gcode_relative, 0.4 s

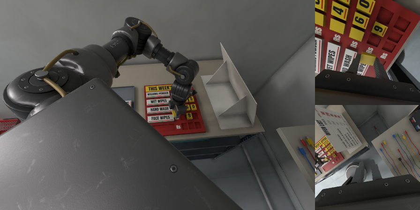R 624 -274 470, 23 19 -96, 47 -88 -6, 20. L 428 226 73, 0 0 -100, -53 -85 0, 39. Base. Head 44 58. Camera 100 48 720, 38 37 -85, 70 -72 0

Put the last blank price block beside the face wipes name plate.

T2 G91 G1 X25.7 Y-26.3 Z-22.9 A0.2 B-0.3 C-6.9 S30.9
